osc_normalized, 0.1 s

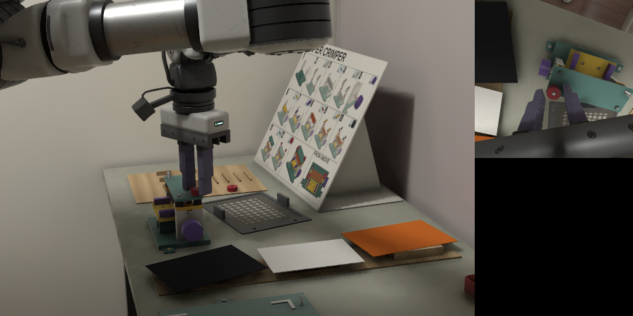R 494 221 820, 0 0 -100, -60 80 0, 28. Base. Camera 429 -958 1191, 10 96 -27, 99 -12 -3

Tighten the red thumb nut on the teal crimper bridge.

[0.000, 0.000, 0.000, -0.001, 0.003, 0.348, 0.82, 0.000, 0.000, 0.000]
